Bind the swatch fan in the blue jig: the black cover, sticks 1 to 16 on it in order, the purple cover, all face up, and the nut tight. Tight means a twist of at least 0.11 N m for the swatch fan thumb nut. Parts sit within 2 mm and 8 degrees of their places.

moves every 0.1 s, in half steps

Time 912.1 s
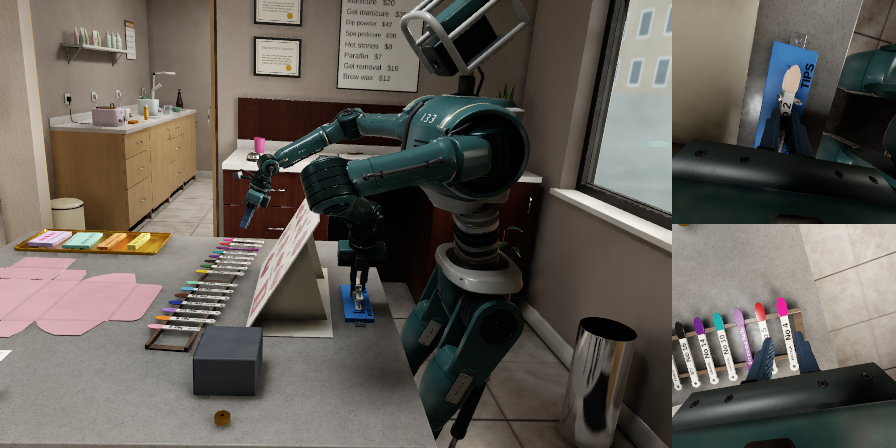C516 R431616653464593502506500600028e517532666 L522624548499596528600500504013e501542467

L500532500
L500520502
hold
L500502500500500500516
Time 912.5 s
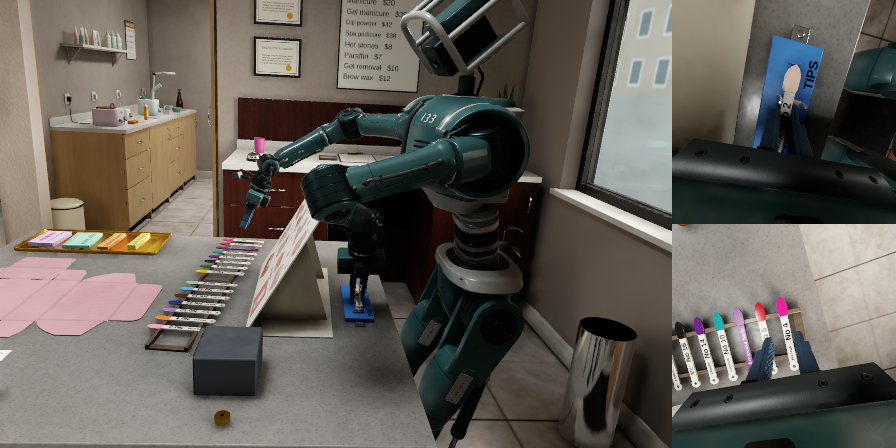C516 R431616653464593502506500600028e517532666 L522629548499596528600500504013e501545467

hold
hold
hold
L498496500
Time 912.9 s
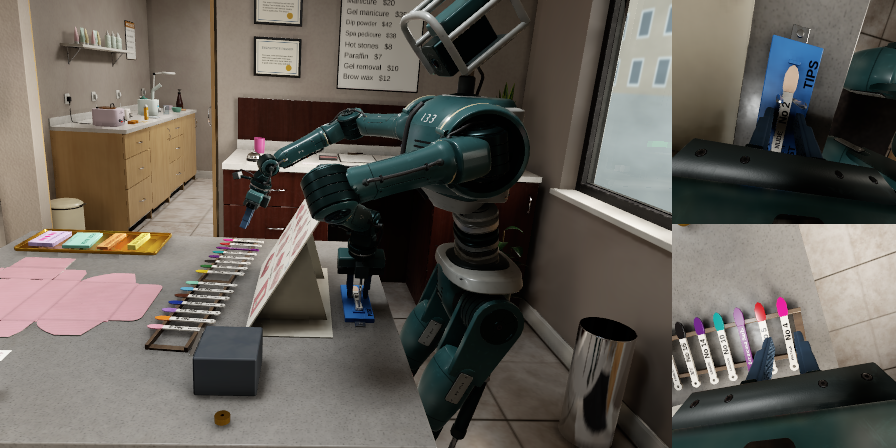C516 R431616653464593502506500600028e517532666 L522629548499596528600499504029e501545467

L500484500
L500466500
L500436500
L500408500500498500500
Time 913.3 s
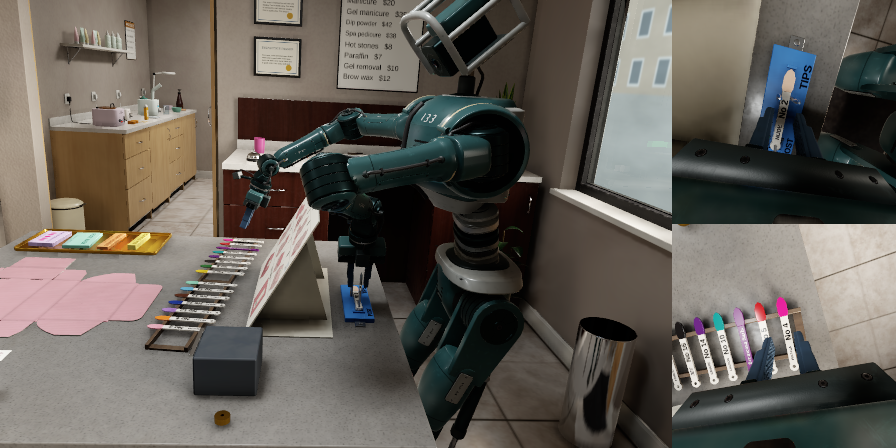C516 R431616653464593502506500600028e517532666 L522619548499596528600500504029e500540466

L498386500500490500500
L494374500500480500500
L492368502502472500500
L490364503502466500500
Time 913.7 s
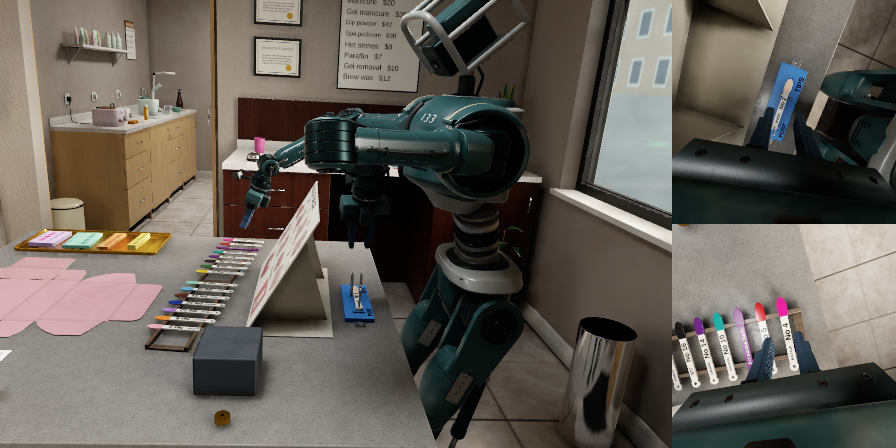C516 R431616653464593502506500600028e517532666 L520592548495596528598500520029e501524463

L482362499500462500500
L471368492500458500500e525414482
L447382479500450500500e534424466
L422402465500446500500
